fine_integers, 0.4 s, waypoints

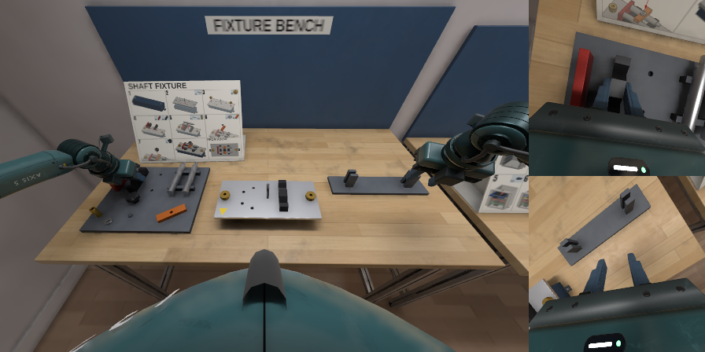R 431 -398 152, 37 -17 -91, -40 -92 1, 38. L 558 449 21, 45 0 -89, -2 -100 0, 23. Base. Head 0 46. Camera 110 0 492, 70 0 -72, 0 -100 0
43116,-39815,15247,29220,-6045,6244,3831,55792,44871,2053,-30547,267,-7325,2327,0,0,0,2,7984

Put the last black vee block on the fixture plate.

43121,-39811,15248,29219,-6045,6242,3831,55181,42671,7005,-30531,280,-7330,25,3,0,0,18,7968
